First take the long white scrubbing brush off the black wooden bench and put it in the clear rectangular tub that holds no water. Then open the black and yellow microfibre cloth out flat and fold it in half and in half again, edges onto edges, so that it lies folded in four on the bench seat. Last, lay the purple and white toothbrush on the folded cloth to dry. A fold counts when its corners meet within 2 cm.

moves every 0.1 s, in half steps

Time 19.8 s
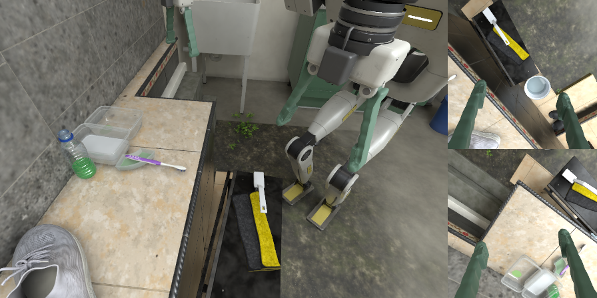C545 R469572438500600500564500423124e495475504 L541564320500600500564500423124e612475309

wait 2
R498500501
R498498504500502500500
R498498507
R496498511498504501500
R492498513497504500500
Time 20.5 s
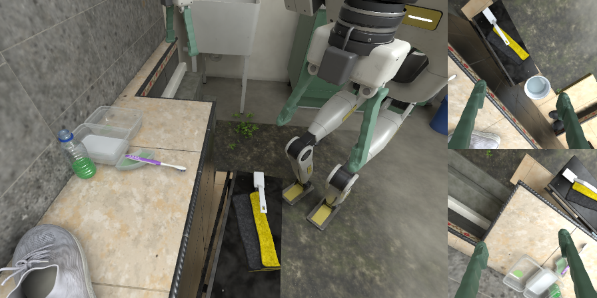C545 R468572439500600500563500422124e495476505 L541564320500600500564500423124e612475308

R492496516497506500500
R492496519498506501500e507498520
R493496520498506501500e510498523
R492496523496508501500e509502526
R492498526496510501500e510504530
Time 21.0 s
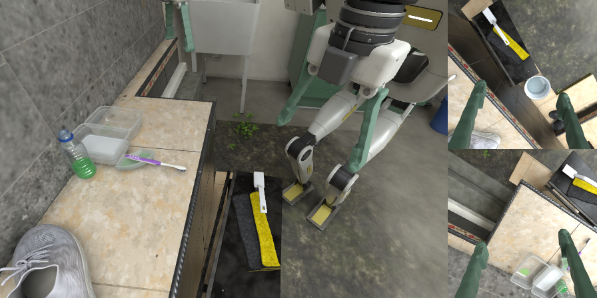C545 R466571445499600497558498419124e497476511 L541564320500600500564500423124e612475308

R490496527496510501500e510506530
R492498529496510498500e510508533
R492500529494510499500e511510534
R492500529494510499500e510512537
R494502532494510499500e512516539
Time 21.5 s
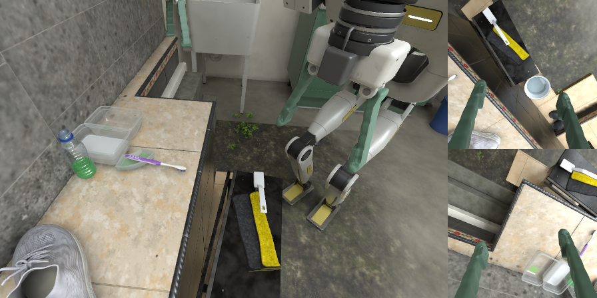C545 R463571452499600492550493414124e500479521 L541564320500600500564500423124e612475308

R494504532493512498500e513516540
R497508530492512496500e514520542
R499508528490512497500e514524542
R500510527490512497500e514528542
R501512524492512496500e512530539
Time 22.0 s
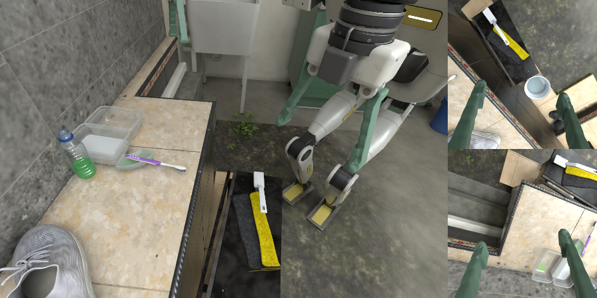C545 R463572460501599483540484410124e504485533 L541564320500600500564500423124e612475308

R502516523491512494500e510532537
R504520519489510496500e512536539
R508522514488510494500e510542537
R512524509488510491500e508546534
R514526505488508491500e508546531
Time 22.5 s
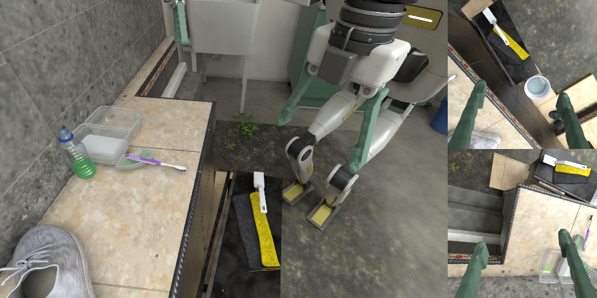C545 R464578465504596473530473408124e507496543 L541564320500600500564500423124e612475308

R514528499487506492500e508552531
R517528492487506492500e506556528
R519530486486504491500e502556519
R520530477486504491500e500556513
R523530470486502491500e498560511
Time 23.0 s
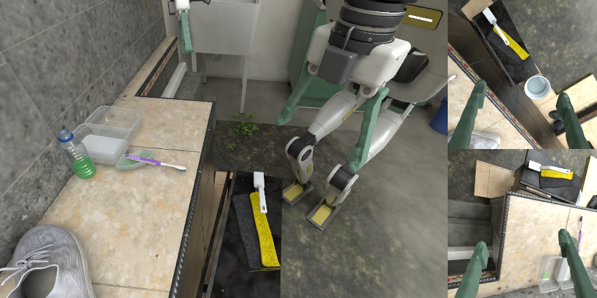C545 R469586462510591460522459412124e508511549 L541564320500600500564500423124e612475308

R527528462484500489500e495566506
R529528456484498489500
R530526450486496488500
R532522443486494488500e482572483
R535520436486494491500
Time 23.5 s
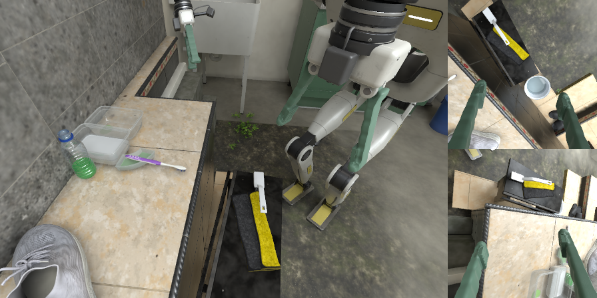C545 R477593450520583449519445419124e505529548 L541564320500600500564500423124e612475308

R539514428486492491500e482552476
R543512425486490491500e479562468
R542506423486488491500e477558462
R545504424487486492500e472546456
R547500422488484494500e470540450
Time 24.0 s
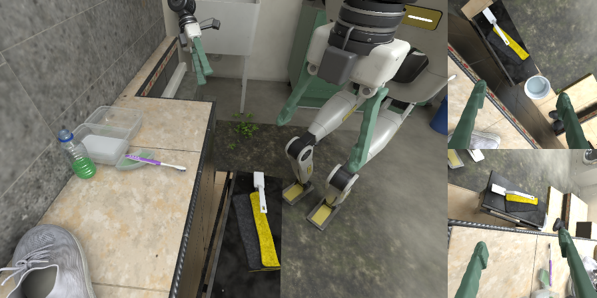C545 R488596430532574441522434428124e499543539 L541564320500600500564500423124e612475309

R550496420489482496500e469536446
R554492419489482496500e470530443
R557488422490480497500e470526437
R559484426492480499500e469520433
R561484429494478499500e468512431
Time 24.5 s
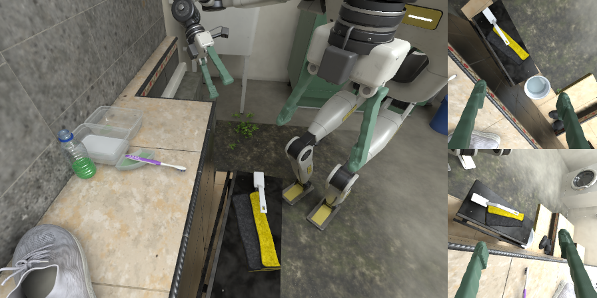C545 R503593409545568442532427439124e490551522 L541564320500600500564500423124e612475309

R562482433494478499500e469506428
R562480436494478502500e472500426
R563480440496478505500e473492425
R563482447498476507500e475486424
R562484453498476507500e478480424
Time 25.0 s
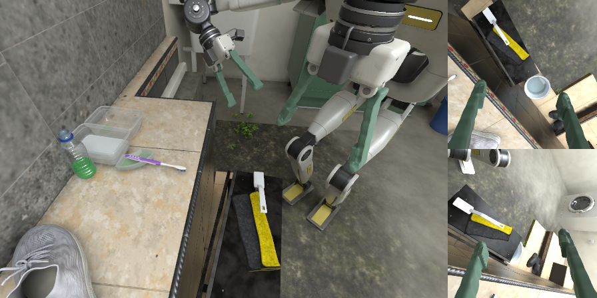C545 R520588392554568451546427450124e482550502 L541564320500600500564500423124e612475309

R560484457499478508500e481474424
R560486463500478510500e482468423
R557488470501478512500e485464426
R552490473502478513500e489460428
R549492478504480515500e493456430
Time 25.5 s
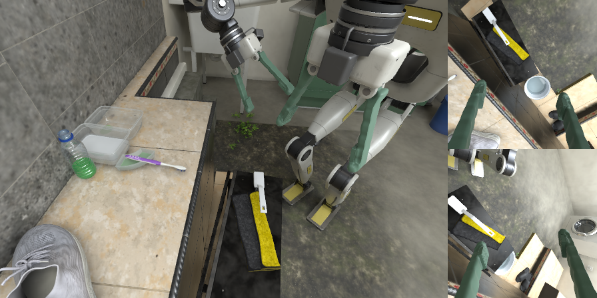C545 R536585383557574463563433461124e478542481 L541564320500600500564500423124e612475309

R544494482504480515500e497452432
R540498487504480515500e499448436
R536500491505482516500e503448438
R532502493506484518500e507448442
R526502495506484518500e510446443
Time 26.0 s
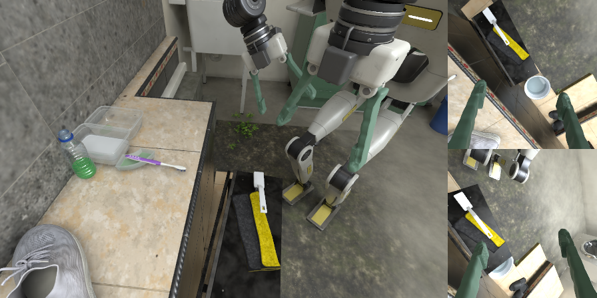C545 R546585379550583476578445471124e478528464 L541564320500600500564500423124e612475309

R522504499506484518500e512446449
R516504501504486519500e514444452
R513506500504488519500e516446455
R510506503506488518500e519446458
R504506505506488518500e519450458
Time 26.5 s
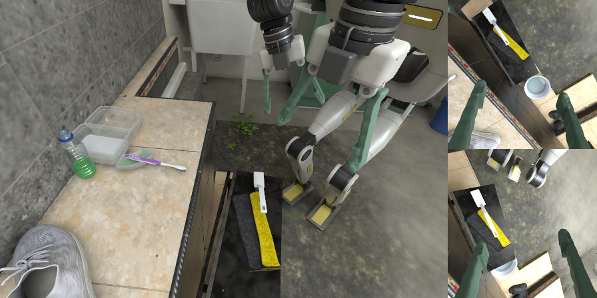C545 R551586379537592486589461479124e482514451 L541564320500600500564500423124e612475309

R499506506506490518500e520452463
R496508505506492518500e523450468
R494506505506492518500e522450469
R492504506505492516500e521460474
R491502504505494516500e524458475
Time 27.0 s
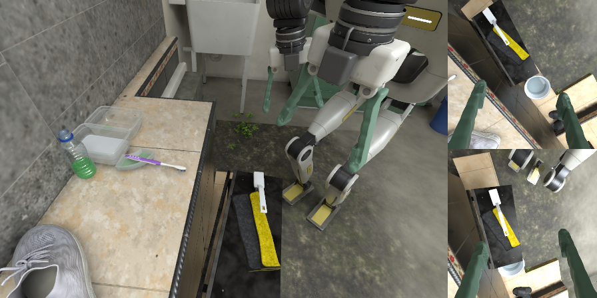C545 R549588381522597493596477485124e488501443 L541564320500600500564500423124e612475309

R489504506504496515500e524460479
R489504506504496515500e521464482
R489502506504496515500e518472481
R489502506504496512500e520476483
R488500504503496510500e519472488
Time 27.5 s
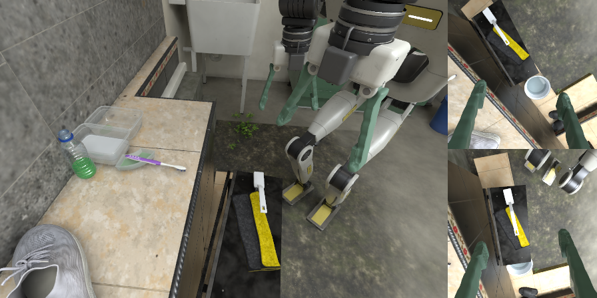C545 R546588382510600498599490488124e494492438 L541564320500600500564500423124e612475309

R488500504503496510500e517474490
R490500503503498510500e514478489
R492500503502498509500e513484490
R492500503502498506500e510490493
R492500503501500504500e508492497
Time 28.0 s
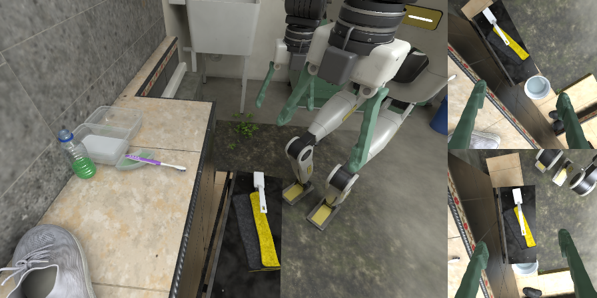C545 R544588383502600500600498491124e498487435 L541564320500600500564500423124e612475308

R496500501500500503500e506492498
R497500500
hold
R500500500
R500500500501500502500
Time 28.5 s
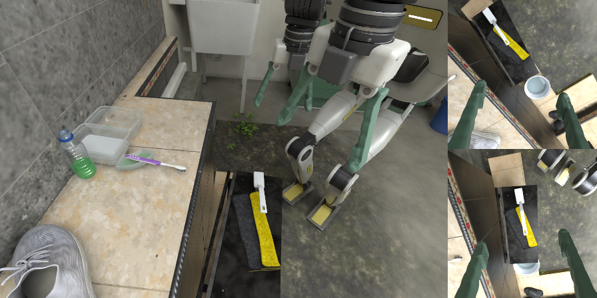C545 R543588383500600500600500491124e498486435 L541564320500600500564500423124e612475308

hold
R500500500500500500460
R500522500502500499460
R500550500506500498460
R501576502509500498460
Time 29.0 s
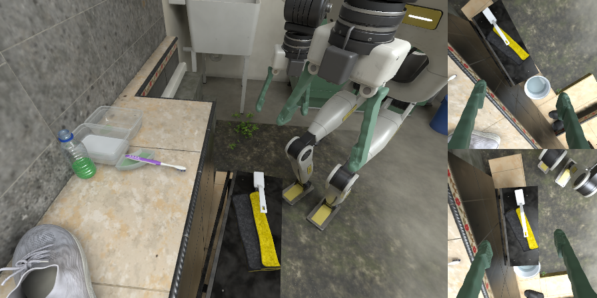C545 R543593383501600502600500491104e498490433 L541564320500600500564500423124e612475308

R500590500510500500460e502556459
R501598502510500500460e505562456
R500600503510500500500e505566456
R500602503510500500500e510570457
R501602502512500499500e514572459
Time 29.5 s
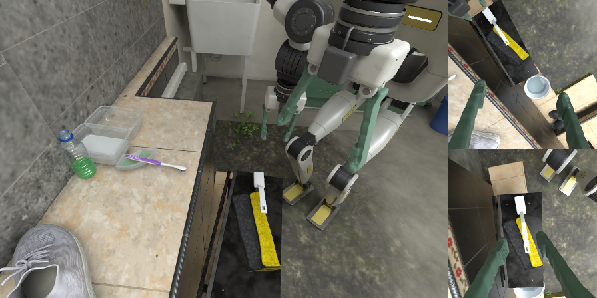C545 R543620384501599512600500491050e500507421 L541564320500600500564500423124e612475308

R500600500510500500500e517572462
R500600503510500500500e518574467
R500598503510500500500e522572469
R500594500510500500500e526570471
R500580500507498500500e523560478
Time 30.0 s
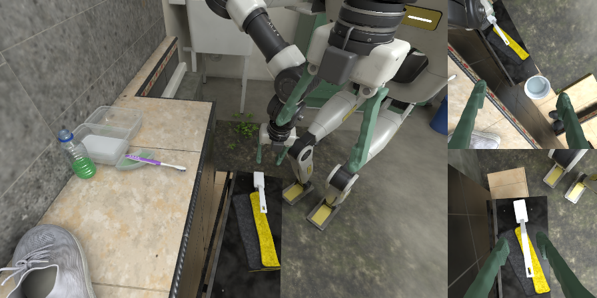C545 R543646384502597523600500491050e506527412 L541564320500600500564500423124e612475308

R500562500504498499500e520546483
R500536500503500500500
hold
hold
hold
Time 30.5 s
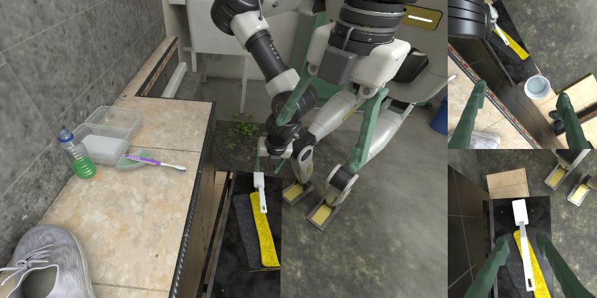C545 R543655384502596526600500491050e509534409 L541564320500600500564500423124e612475308

hold
R500504500e492518509 L500504500e496516491
R503518500e480570523 L500518500e489548478
R503536500e474620532 L499536498e488562477
R498546501502500499500e478634531 L498548497502500499500e491556484
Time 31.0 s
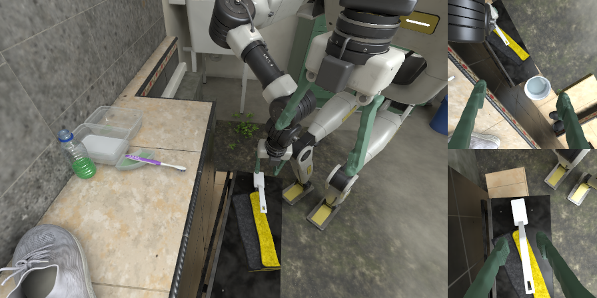C545 R544659384502597526600500491050e505547413 L541569320500600500564500423124e611483305

R497544502e485602516 L497544500e494544489
R498536501e488560501 L501534502e498536494
R502518499e492526496 L504516502e502520496
R499502498498500501500 L503502500498500501500
hold
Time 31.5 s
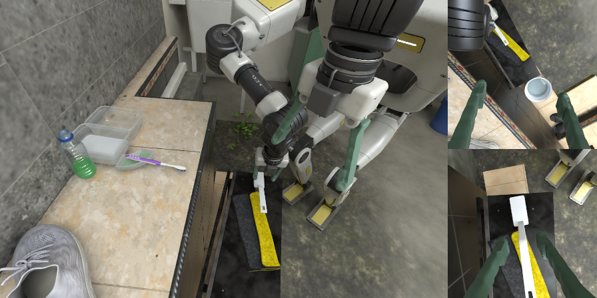C545 R543666384503597526600500491050e502562415 L541576320500600500564500423124e611491303

hold
hold
hold
R501534502e510500490
R502564503e520502477
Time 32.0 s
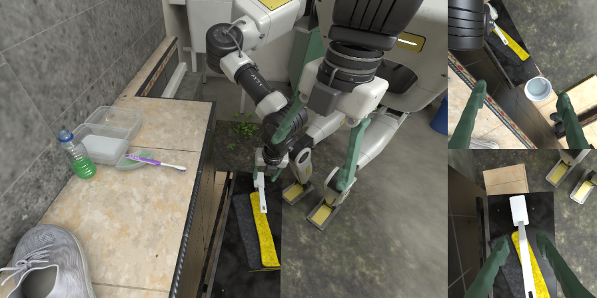C545 R543669384502597526600500491050e503562414 L541576320500600500564500423124e611491303

R504578505e523512480 L500500500
R501578504500500500500e520530490
R501566504
R500550507
R500526503
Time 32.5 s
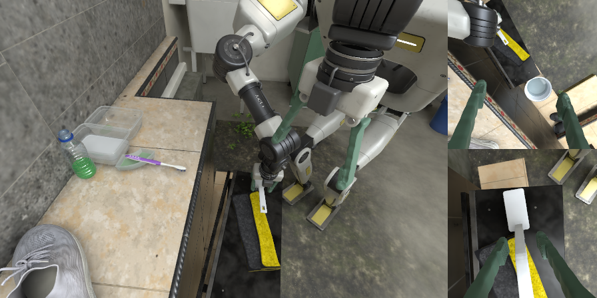C545 R544687386502596527600500491050e508569412 L541575320500600500564500423124e610491303

hold
hold
hold
R500500500500500500460
R500500500500500500460
R500500500500500500460
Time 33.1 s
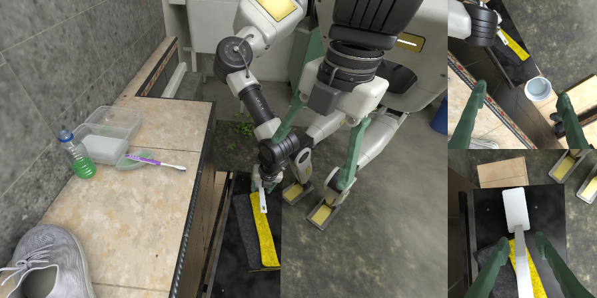C545 R544688386502596526600500491040e508570412 L541576320500600500564500423124e611491303

R500500500500500500460
hold
hold
hold
hold
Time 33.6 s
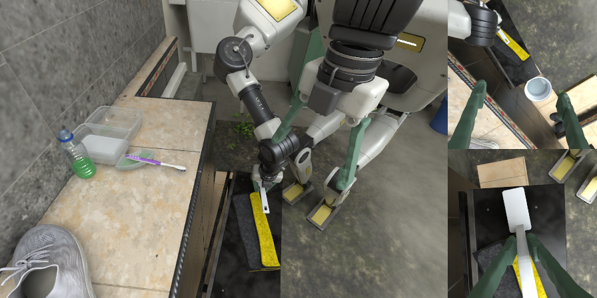C545 R544688386502596526600500491016e508570412 L541576320500600500564500423124e610491303

hold
hold
R501470502
R500438500e480456503
R495412496498500501500e478420494
R489402496500498500500e480398490
